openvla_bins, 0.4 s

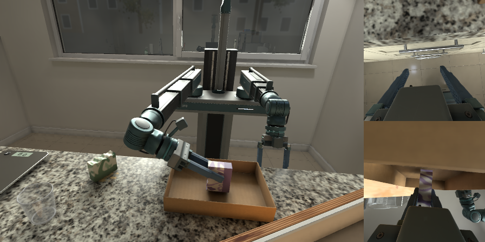R 98 142 526, 89 45 7, 13 -39 91, 26. L 335 189 730, -5 100 7, -99 -6 10, 80. Camera 1308, 1 -92 -40

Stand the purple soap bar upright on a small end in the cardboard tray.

128 132 130 128 128 128 50 128 132 130 128 128 128 255
